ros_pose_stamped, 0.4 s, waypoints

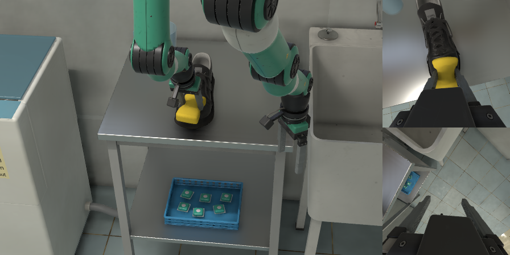R 272 40 868, 0 0 -100, 0 -100 0, 80. L 135 370 858, 27 31 -91, 76 -65 0, 42. Base. Camera -404 -1006 1989, 28 72 -64, 92 -39 -3
right_pose: {position: {x: 0.2720, y: 0.0397, z: 0.8680}, orientation: {x: -1.000, y: 0.000, z: 0.000, w: 0.000}}
right_gripper: {position: 0.0800}
left_pose: {position: {x: 0.1353, y: 0.3704, z: 0.8582}, orientation: {x: -0.888, y: -0.411, z: -0.190, w: 0.086}}
left_gripper: {position: 0.0417}
base: {forward: 0.0000, left: 0.0000, turn_left: 0.000}

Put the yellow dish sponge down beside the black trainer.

right_pose: {position: {x: 0.2714, y: 0.0390, z: 0.8678}, orientation: {x: -1.000, y: 0.000, z: 0.000, w: 0.000}}
left_pose: {position: {x: 0.1348, y: 0.3641, z: 0.8542}, orientation: {x: -0.888, y: -0.411, z: -0.190, w: 0.086}}
left_gripper: {position: 0.0390}
base: {forward: 0.0001, left: 0.0000, turn_left: 0.000}
